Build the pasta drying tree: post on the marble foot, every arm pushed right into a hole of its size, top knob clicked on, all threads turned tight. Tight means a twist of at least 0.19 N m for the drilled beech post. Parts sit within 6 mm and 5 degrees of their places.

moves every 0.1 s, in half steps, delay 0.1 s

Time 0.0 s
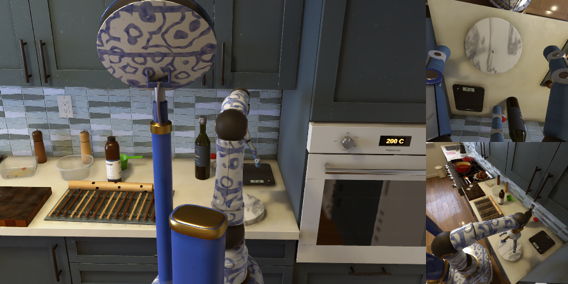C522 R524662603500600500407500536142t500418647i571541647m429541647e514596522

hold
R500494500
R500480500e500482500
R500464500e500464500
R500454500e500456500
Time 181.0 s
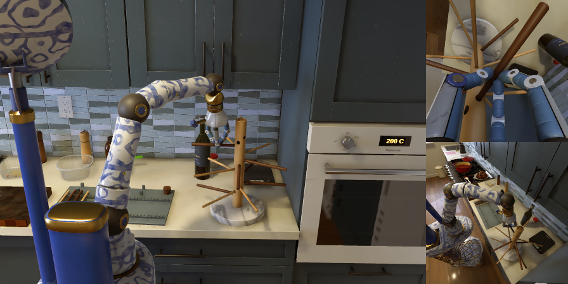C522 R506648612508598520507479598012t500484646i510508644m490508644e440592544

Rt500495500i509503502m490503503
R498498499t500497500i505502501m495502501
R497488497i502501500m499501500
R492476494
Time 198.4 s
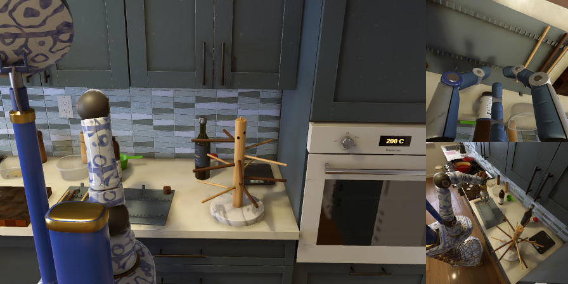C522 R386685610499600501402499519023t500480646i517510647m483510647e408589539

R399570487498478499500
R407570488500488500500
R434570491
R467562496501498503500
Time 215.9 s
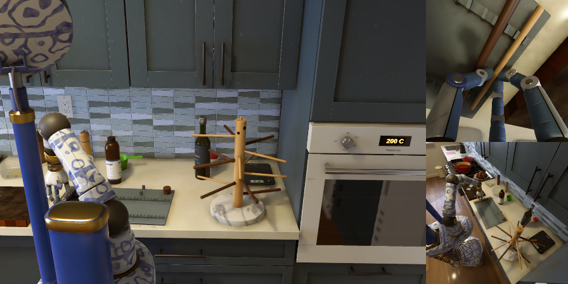C522 R342717614494600500400494505005t500485647i506506647m494505647e375610551

R500486500
R500470500
R503454499501500498500
R512430497
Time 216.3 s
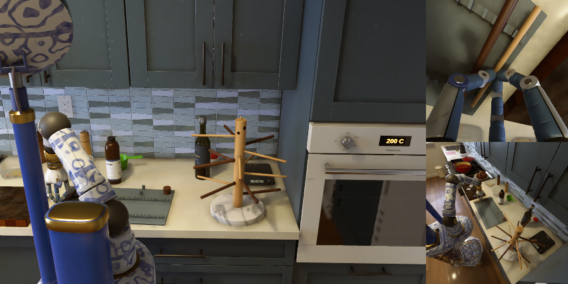C522 R342712614495600500400495505000t500490645i506503646m494503646e377608549

R526416491499502497500
R555414485499506497500t500501502i498500501m503500501
R584422478499508497500e556450457
R604430471497508497500t500503501e563450455
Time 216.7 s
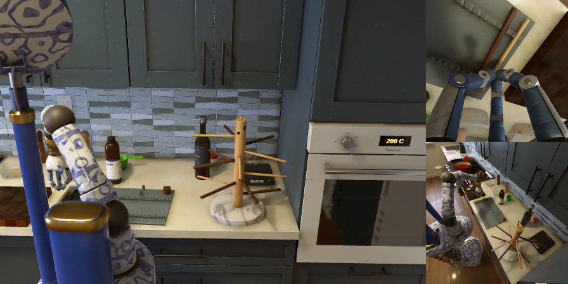C522 R353693611496600501400496508001t500490647i507503648m494503648e387598542

R609436469496508494500t500505500m503499499
R609442471496508494500i496499498
R570464480t500504498i492496496m507496496
R526488491t500504497
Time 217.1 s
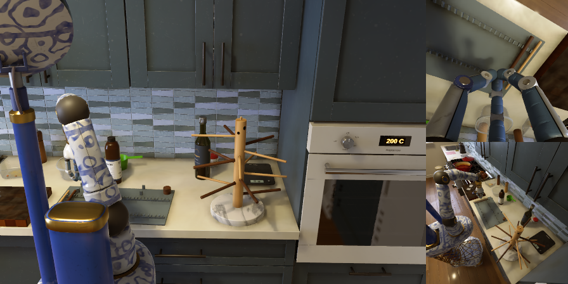C522 R372682606498600500401498513000t500492648i507504648m494504648e401590533

R500500500499500497500
hold
Ri493496496
R497502501
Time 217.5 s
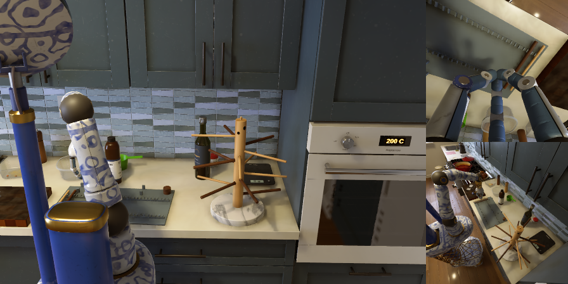C522 R373681605499600499401499513000t500492647i506503648m494503648e401590533

R484512502t500499499i499500497m501500497
R466526503502498501500t500492500i507504499m493504499
R441546505501496503500t500489500i511507499m489507499
R422560508500494504500
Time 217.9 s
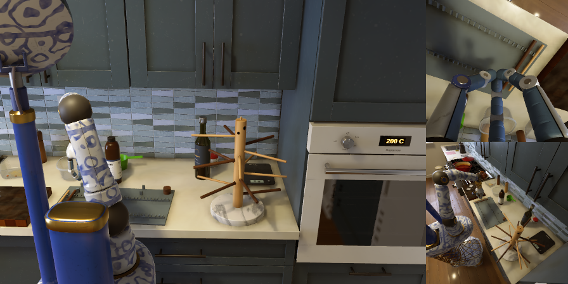C522 R368685606499600500401499512006t500487646i509505646m491505646e396592536

R409564508500492504500
R405560507502490505500
R414552506502492505500
R432546505503494503500
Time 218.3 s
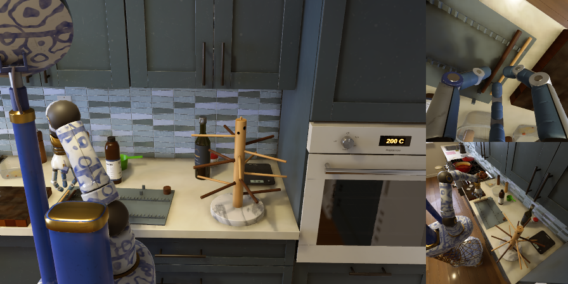C522 R349699607496600500400496506024t500480647i517510647m483510647e384600543

R461544505e467526512
R484538502e478518506
R496520500
R498506499
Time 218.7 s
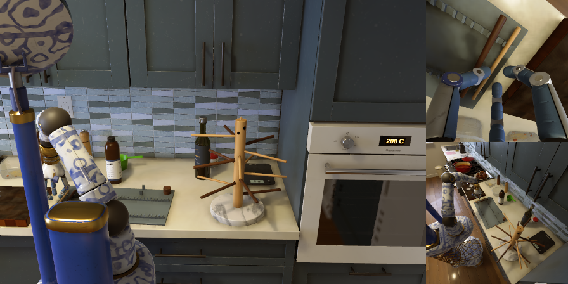C522 R342707608496600500400496504024t500480647i517510647m483510647e378604545

hold
hold
hold
R501520518
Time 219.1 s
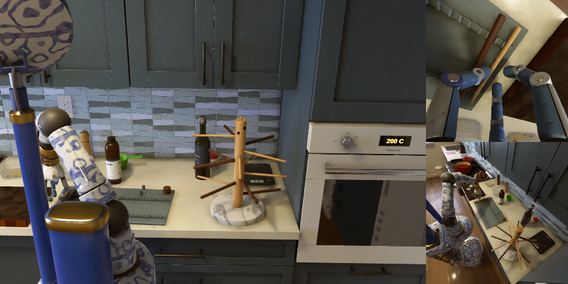C522 R341708608495600500400495504024t500480647i517510647m483510647e378604545

R503542534
R501544533
R501530518
R502516505
